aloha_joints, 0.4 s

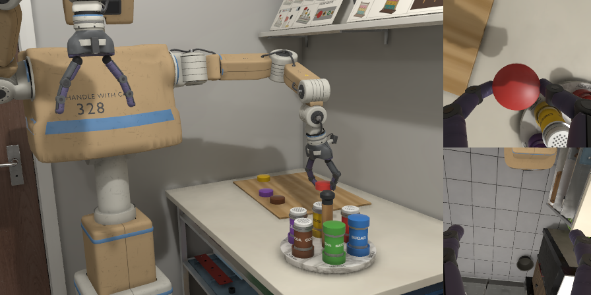R joints 142 -2 -120 70 -84 58 61, 394 -113 469, 0 0 -100, 0 100 0, 126, tips 0 -74 146, 0 74 147. L joints 95 77 -115 93 -77 -13 -61, 280 596 140, -6 24 -97, 98 21 -1, 47, tips 0 31 145, 0 -32 146. Torso joints 619. Base. Camera 1365 -340 568, -86 46 -21, 48 88 -4
[1.662, 1.346, -2.007, 1.629, -1.341, -0.219, -1.072, 0.37, 0.000, 0.031, 0.145, 0.000, -0.032, 0.146, 2.470, -0.041, -2.098, 1.226, -1.459, 1.013, 1.071, 1.00, 0.000, -0.074, 0.146, 0.000, 0.074, 0.147, 0.619, 0.000, 0.000, 0.000]

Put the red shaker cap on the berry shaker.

[1.674, 1.040, -2.007, 1.330, -1.335, -0.110, -1.186, 0.26, 0.000, 0.002, 0.135, 0.000, 0.012, 0.127, 2.473, -0.043, -2.099, 1.225, -1.460, 1.017, 1.069, 1.00, 0.000, -0.074, 0.146, 0.000, 0.074, 0.147, 0.618, 0.000, 0.000, 0.000]
